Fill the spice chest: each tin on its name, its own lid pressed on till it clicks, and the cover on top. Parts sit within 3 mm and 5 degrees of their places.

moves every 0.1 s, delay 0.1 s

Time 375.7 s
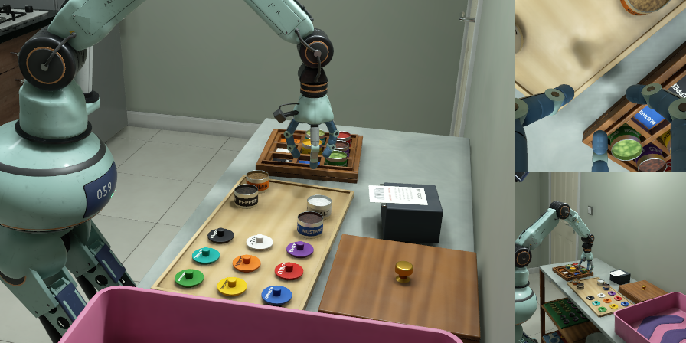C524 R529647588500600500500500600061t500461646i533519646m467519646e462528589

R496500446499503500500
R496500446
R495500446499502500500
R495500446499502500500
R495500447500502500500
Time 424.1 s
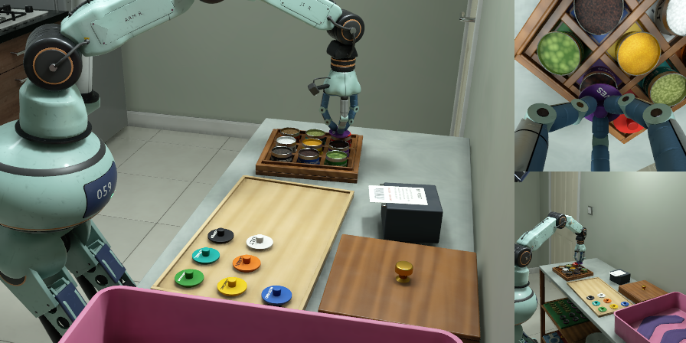C524 R551644630500600500494500600010t500487646i512506645m488507646e473548609

R501510498
R501512498
R500512499
R500510500
R500508500
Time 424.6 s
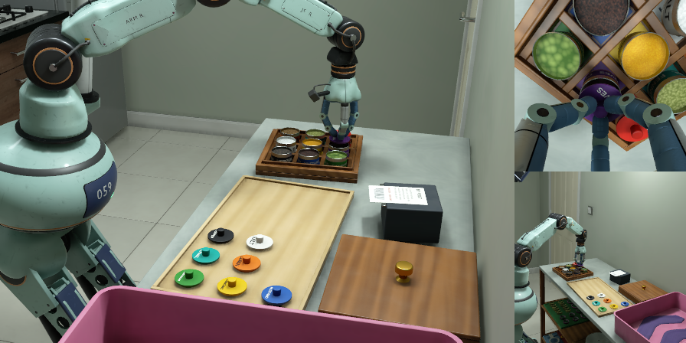C524 R551649630500600500494500600010t500487646i512506645m488507646e474551609

R500507500
R500507500
R500507500
R500509500t500509496i489494494m512492493
R500509500t500510495i487493493m514492492
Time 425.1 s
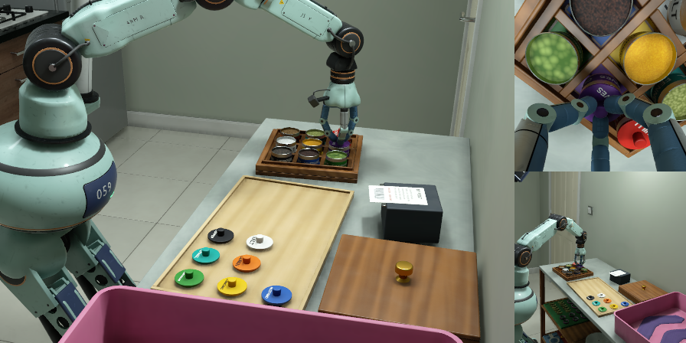C524 R551652630500600500494500600010t500487646i512506645m489507646e475552609

Rt500512494i486492492m515491491
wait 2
R499504499
R499500499t500509496i489494494m511493494
R499499499t500503499i496498498m504497498
Rt500499500i501500500m499500500
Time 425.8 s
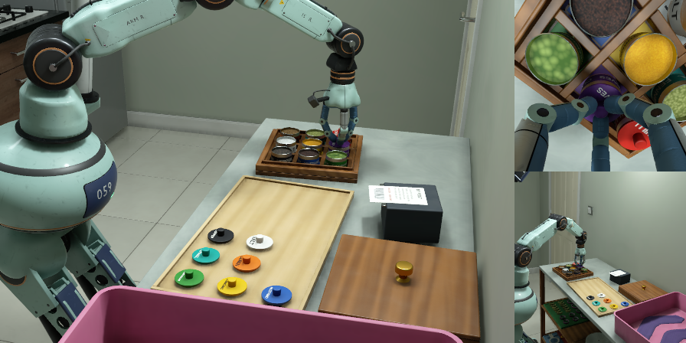C524 R551652630500600500494500600010t500488646i512506645m489507646e475552609

Rt500497500i503502500m497501500
Rt500495500i504502500m496502500
Rt500493500i506504500m494503500
Ri504503500
Ri503502500
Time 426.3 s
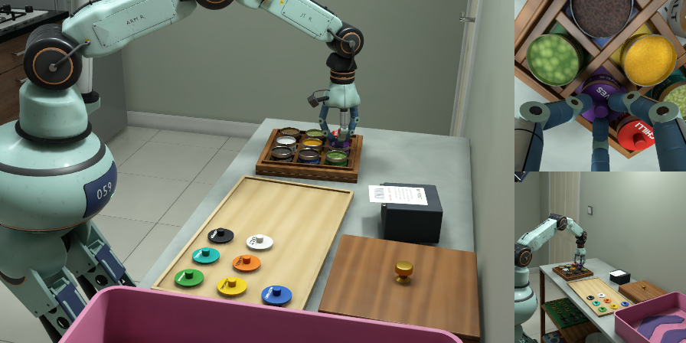C524 R551652630500600500494500600023t500481646i517510646m483510646e475552609

Ri501501501
hold
R500499500
R499495499
R497490496
R493486488
R488486479
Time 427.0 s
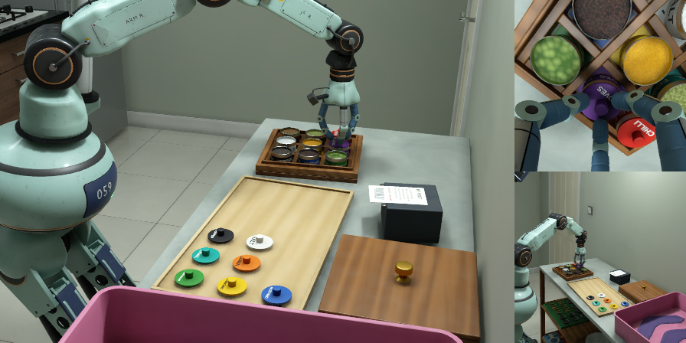C524 R550649629500600500494500600027t500479646i519511647m481511646e474550609

R481490468
R475495460500501500500
R473499455
R473500454500501500500
R472501453500501501500
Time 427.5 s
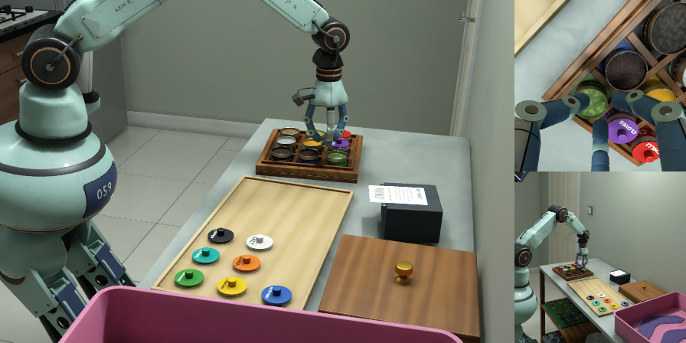C524 R539645611501600500495500600027t500479646i519511647m481511646e467535599

R472501453500502501500
R472501453
R472501453499501501500
R471501452499501501500
R471501452499502500500
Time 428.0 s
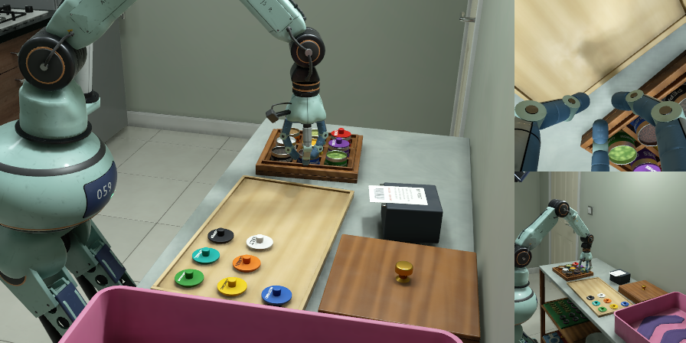C524 R524646586500600501498499600027t500479646i519511647m481511646e459525587

R472501454
R472502453
R472502453499501501500
R472501453499502501500
R472501453
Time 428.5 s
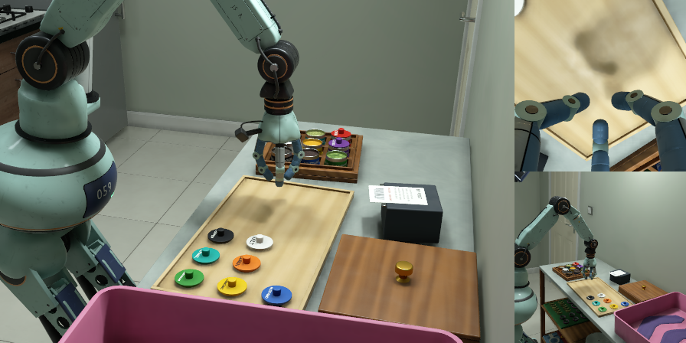C524 R508646561501600500500500600027t500479646i519511647m481511646e451519575

R472501453500502500500
R472501453
R472501453499502501500
R472501453
R471501453499501500500
